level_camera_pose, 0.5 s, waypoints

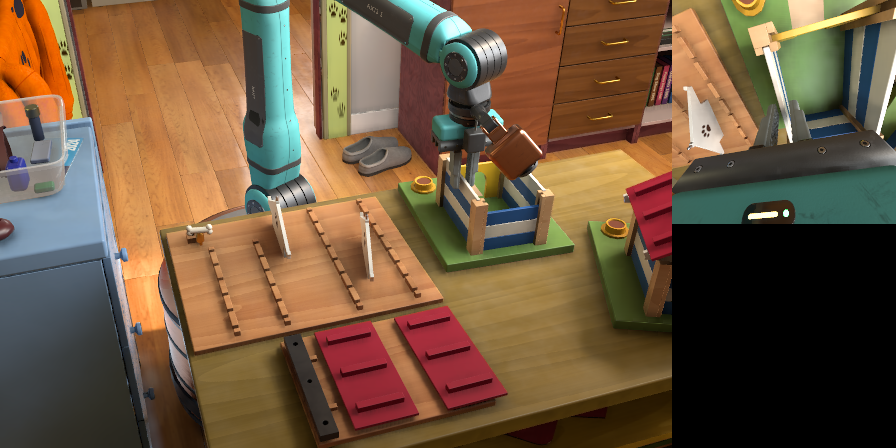R 217 719 1197, 0 100 0, 97 0 24, 17. Camera 839, 0 56 83, 100 1 0
R554680549500600500597500524017

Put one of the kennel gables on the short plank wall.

R546665545500600500598500521017
